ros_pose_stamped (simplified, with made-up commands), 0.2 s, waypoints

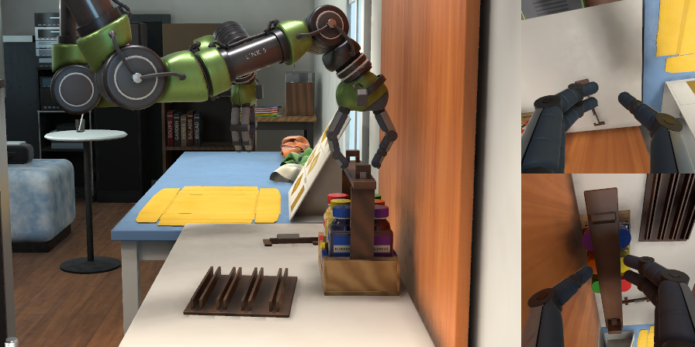R 617 -35 226, -1 1 -100, -100 0 1, 40, tips 0 -29 146, 12 28 147, -12 28 147. L 401 368 206, 3 -1 -100, 24 97 0, 26, tips 0 22 145, 12 -21 146, -12 -21 146. Base. Camera 475 -1487 425, -2 99 -15, 100 2 0
right_pose: {position: {x: 0.6172, y: -0.0348, z: 0.2264}, orientation: {x: 0.708, y: -0.706, z: -0.008, w: 0.001}}
right_gripper: {position: 0.0403}
right_thumb: {thumb_x: 0.0000, thumb_y: -0.0291, thumb_z: 0.1455}
right_index: {index_x: 0.0115, index_y: 0.0284, index_z: 0.1465}
right_middle: {middle_x: -0.0115, middle_y: 0.0283, middle_z: 0.1466}
left_pose: {position: {x: 0.4010, y: 0.3675, z: 0.2062}, orientation: {x: 0.122, y: 0.992, z: -0.004, w: 0.015}}
left_gripper: {position: 0.0264}
left_thumb: {thumb_x: 0.0000, thumb_y: 0.0223, thumb_z: 0.1454}
left_index: {index_x: 0.0115, index_y: -0.0212, index_z: 0.1463}
left_middle: {middle_x: -0.0115, middle_y: -0.0212, middle_z: 0.1463}
base: {forward: 0.0000, left: 0.0000, turn_left: 0.000}

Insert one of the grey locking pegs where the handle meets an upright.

right_pose: {position: {x: 0.6051, y: -0.0809, z: 0.2563}, orientation: {x: 0.678, y: -0.735, z: 0.009, w: -0.006}}
right_gripper: {position: 0.0411}
right_thumb: {thumb_x: 0.0000, thumb_y: -0.0293, thumb_z: 0.1455}
right_index: {index_x: 0.0115, index_y: 0.0283, index_z: 0.1464}
right_middle: {middle_x: -0.0115, middle_y: 0.0282, middle_z: 0.1465}
left_pose: {position: {x: 0.4472, y: 0.3195, z: 0.1585}, orientation: {x: 0.078, y: 0.996, z: -0.025, w: 0.020}}
left_gripper: {position: 0.0266}
left_thumb: {thumb_x: 0.0000, thumb_y: 0.0224, thumb_z: 0.1454}
left_index: {index_x: 0.0115, index_y: -0.0214, index_z: 0.1463}
left_middle: {middle_x: -0.0115, middle_y: -0.0214, middle_z: 0.1462}
base: {forward: 0.0000, left: -0.0002, turn_left: 0.000}
